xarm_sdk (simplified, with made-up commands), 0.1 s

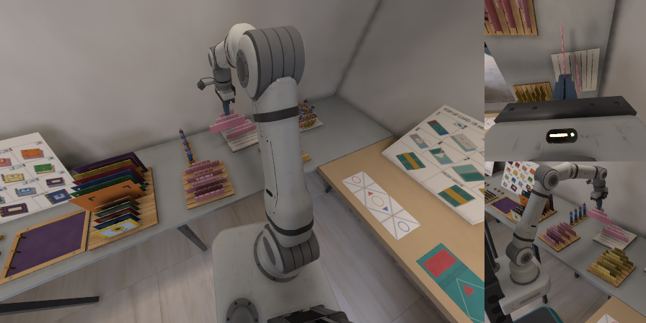R 632 84 1029, 1 -2 -100, 97 25 0, 1. Camera -3 136 1482, 60 -12 -79, -19 -98 0
arm.set_servo_cartesian([632.5, 83.9, 1029.1, -180.0, 1.4, 104.2])
arm.set_gripper_position(10)

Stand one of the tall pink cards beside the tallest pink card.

arm.set_servo_cartesian([677.7, 46.2, 1032.8, -180.2, 2.0, 105.3])
arm.set_gripper_position(2)
